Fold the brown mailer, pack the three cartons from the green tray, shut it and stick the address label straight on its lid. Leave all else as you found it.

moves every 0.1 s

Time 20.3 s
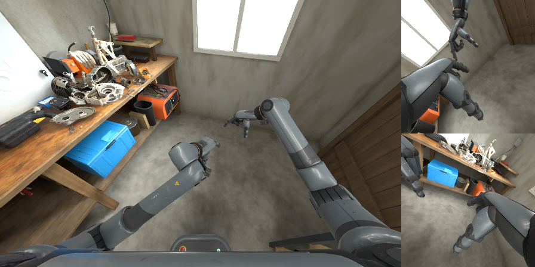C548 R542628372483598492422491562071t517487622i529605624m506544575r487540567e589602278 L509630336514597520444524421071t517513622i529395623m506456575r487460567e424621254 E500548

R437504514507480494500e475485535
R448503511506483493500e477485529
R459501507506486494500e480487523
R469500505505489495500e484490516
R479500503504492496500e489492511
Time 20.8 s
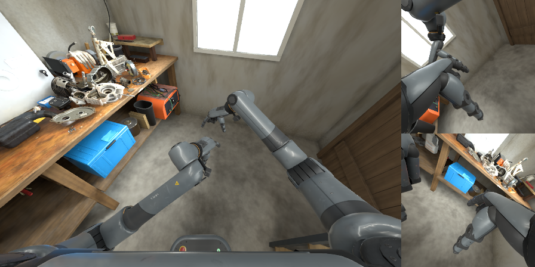C548 R517629378496600499406497535071t517487622i529605624m506544575r487540567e578594293 L509630336514597520444525421071t517513622i529395624m506456575r487460567e424621254 E500548

R488500501502496498500
hold
R500500500500500500500
hold
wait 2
B500500497
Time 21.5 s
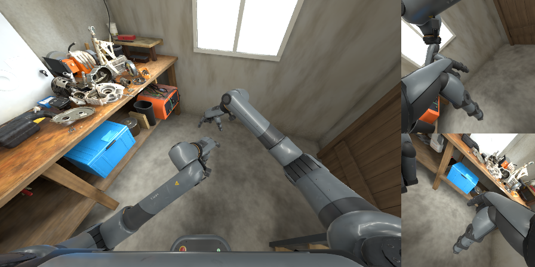C548 R514629378498600500405498532071t517487622i529605624m506544575r487540567e576593294 L509630336514597520444524421071t517513622i529395623m506456575r487460567e424621254 E500548

B501500492
B502500485
B503500479
B504500473
R501500500 B505500468
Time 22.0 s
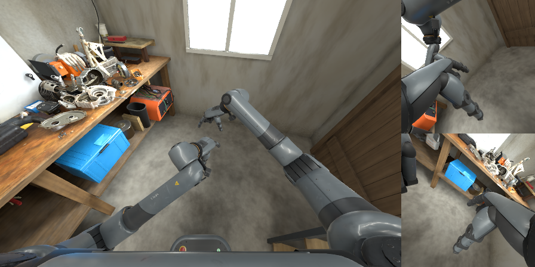C548 R514629378498600500405498532071t517487622i529605624m506544575r487540567e576593294 L509630336514597520444525421071t517513622i529395624m506456575r487460567e424621254 E500548

B506500462
R501500500 L501500500 B507500457
B507500453
R501500500 B508500448
B509500443
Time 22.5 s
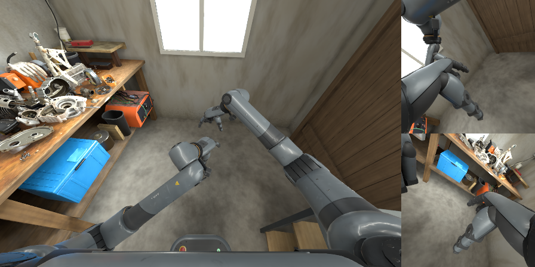C548 R514629378498600500405498532071t517487622i529605624m506544575r487540567e576593294 L509630336514597520444524421071t517513622i529395624m506456575r487460567e424621254 E500548

B510499438
R501500500 L501500500 B510499434
B511499431
B511499427
B511499424
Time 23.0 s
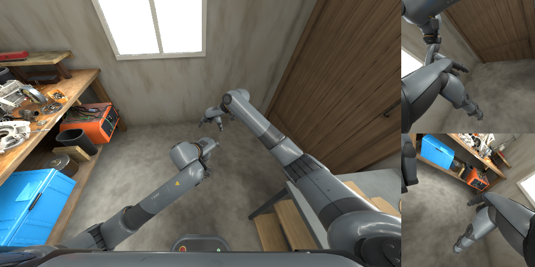C548 R514629378498600500405498532071t517487622i529605624m506544575r487540567e576593294 L510630336514597520444524421071t517513622i529395623m506456575r487460567e424621254 E500548

B512499421
B513499419
B513499416
R501500500 B513499414
B513499413
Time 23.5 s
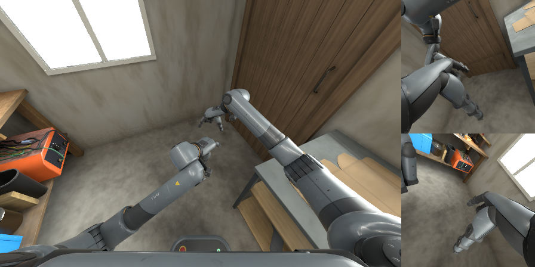C548 R514629378498600500405498532071t517487622i529605624m506544575r487540567e577593294 L510630336514597520444524421071t517513622i529395624m506456575r487460567e425621254 E500548

B513499413
B513499412
B514499412
B514499412
B513499413
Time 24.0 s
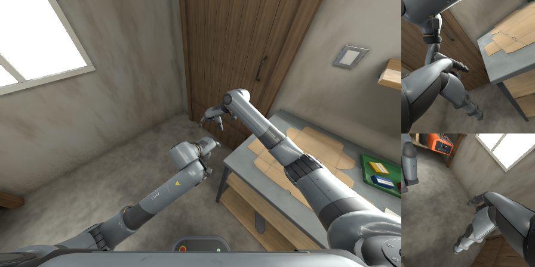C548 R514629378498600500405498532071t517487622i529605624m506544575r487540567e577593294 L510630336514597520444524421071t517513622i529395623m506456575r487460567e425621254 E500548

B513499415
B513499417
B513499418
B512499420
B512499423
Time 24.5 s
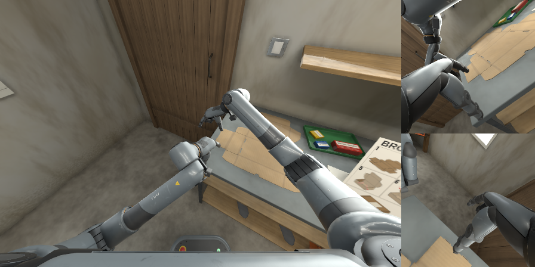C548 R514629378498600500405498532071t517487622i529605624m506544575r487540567e577593294 L510630336514597520444524421071t517513622i529395624m506456575r487460567e425621254 E500548

B511499427
B511499430
B510499435
R499500500 B509499439
B509499443
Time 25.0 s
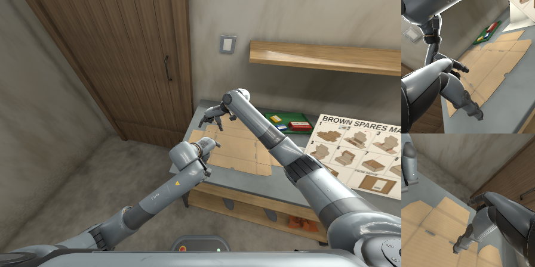C548 R514629378498600500405498532071t517487622i529605624m506544575r487540567e576593294 L510630336514597520444524421071t517513622i529395623m506456575r487460567e424621254 E500548

B508499447
B508499452
B507499458
R499499499 B506499463
B504499469
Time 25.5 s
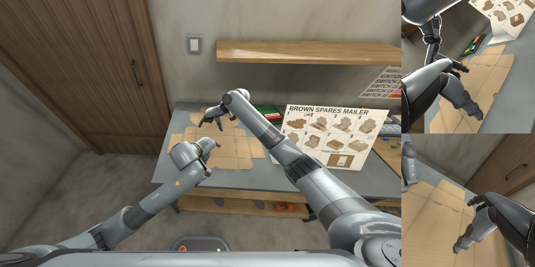C548 R514629378498600500405498532071t517487622i529605624m506544575r487540567e576593294 L510630336514597520444524421071t517513622i529395623m506456575r487460567e424621254 E500548

L499499499 B504499474
R499500500 B503499479
L499500500 B502499484
R498500500 B501499490
L499500500
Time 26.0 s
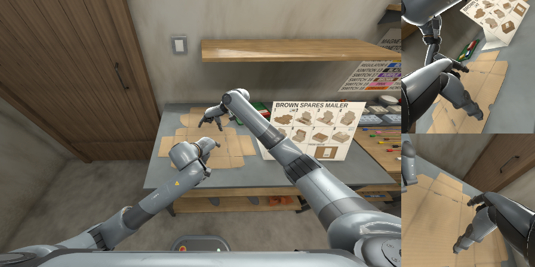C548 R514629378498600500405498532071t517487622i529605624m506544575r487540567e576593294 L509630336514597520444524421071t517513622i529395624m506456575r487460567e424621254 E500548

hold
hold
hold
hold
R499505499t500503501i499492502 L498504499t500497501i499508502 B500500500
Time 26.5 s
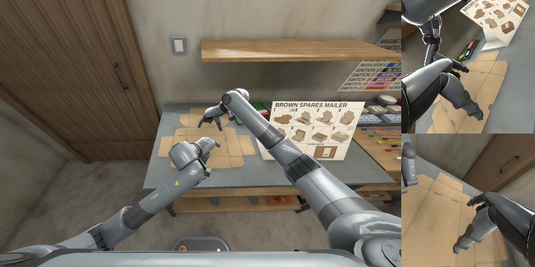C548 R513629378498600500405498532070t517487622i529605624m506544575r487540567e576593294 L509630336514597520444525421071t517513622i529395624m506456575r487460567e424621254 E500548

R497509499t500508502i499487502 L496509499t500492502i499513502
R496512498500499500500t500512501i499485498 L495511498500499500500t500488501i499515498
R496511498t500511501i499489495 L495511498t500489501i499511495
R496511499t500510497i500491491 L495511498t500490497i500509491
R497511499t500511491i500496493 L495511499500499500500t500489491i500504493
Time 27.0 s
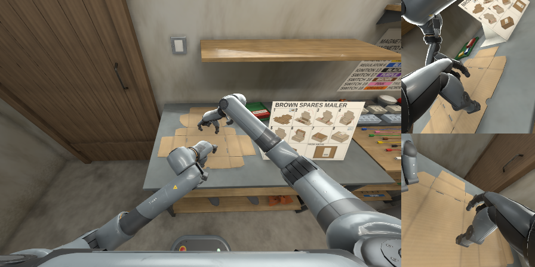C548 R511635378498600500405498531043t517504622i527583618m506544575r487540567e575595294 L507636335514597520445524420043t517496622i527417618m506456575r487460567e422621250 E500548

R497511499t500508490i500496493 L495510499t500491490i500504493
R497510499500499500500 L497509499t500496493
R498509499t500502499i500499500 L497510499t500499499i500501500
R498510499t500505500i500495499m500500498r500500498 L497510499t500495500i500505499m500500498r500500498
R498510499t500501498i500500499m500500499r500500499 L498509499t500499498i500500499m500500499r500500499
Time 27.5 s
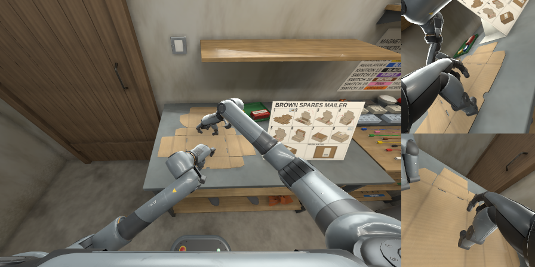C548 R510641377498600500405498530032t517513614i527578613m506544574r487540566e573596293 L505641335514597520445525420032t517487614i527422613m506456574r487460566e421621247 E500548

R498510500t500500497i500501499 L498509499t500500497i500499499r500500501
R499509500i500503500m500500501r500500501 L498509499m500500501r500500501
R500507500 L498508500
R500506499 L499506500500499500500
R499506499 L500506500
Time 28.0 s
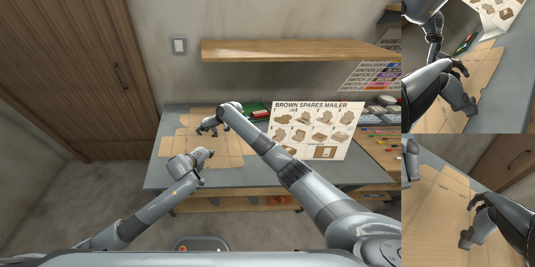C548 R510645377498600500405499530034t517512612i527581613m506544575r487540567e572597293 L504645334514597520446524420034t517488612i527420613m506456575r487460567e420621245 E500548

R499507499 L500506499
R499506500 L499506500
R500504500 L499504500
hold
hold
hold
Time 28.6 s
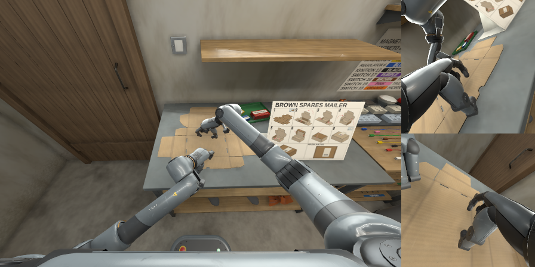C548 R509647377498600500405498530034t517512612i527581613m506544575r487540567e571598292 L504647334514597520446524420034t517488612i527420613m506456575r487460567e421622244 E500548

R500511500
R500522500 L500501500
R500524500 L501506501
R500520501 L501512501
R500519500 L500514500
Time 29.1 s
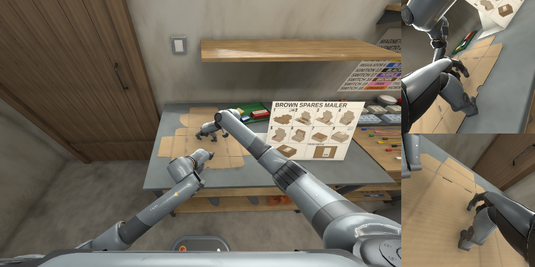C548 R510655377498600500405498530034t518512611i527581613m506544575r487540567e569599292 L504650335514597520446524420034t517488612i527420613m506456575r487460567e421622244 E500548

R500523499 L500511501
R500524499 L499508506
Rt498499503 L499504511
R499523499i500499502 L499502513
Rt498499504 L499502512
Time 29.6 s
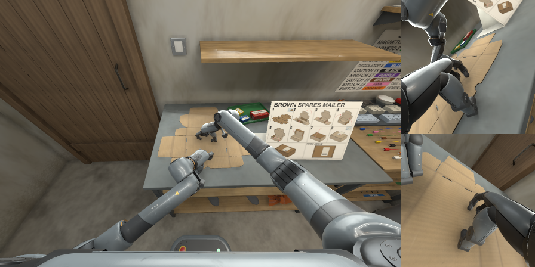C547 R509656379499600501405499530034t518512609i527581611m506544575r487540567e567599295 L504653338514597521446525420035t518489612i527420613m506456575r487460567e421622247 E500548

L499498509500500500500t499500500
Rt498500505i500500503 L499496508501500499500
Rt498500504 L499496507
Rt497501505 Lt496497499
R502524499 Lt496496499
